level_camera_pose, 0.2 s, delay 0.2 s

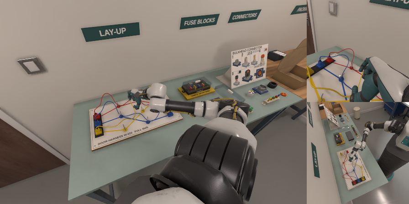R -130 536 509, -43 90 -7, -55 -20 81, 28, tips 16 16 109, 16 74 108, 6 43 74, -10 40 66, -21 39 60. Base. Head -52 45. Camera 680, 0 72 70, 100 0 0
R468634377457590493445480581028t500500500i500500500m500500500r500500500l500500500 B500500500 E500500

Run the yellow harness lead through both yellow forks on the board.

R467651371445582487444475579017t501507497i501492500r499500500 E501500
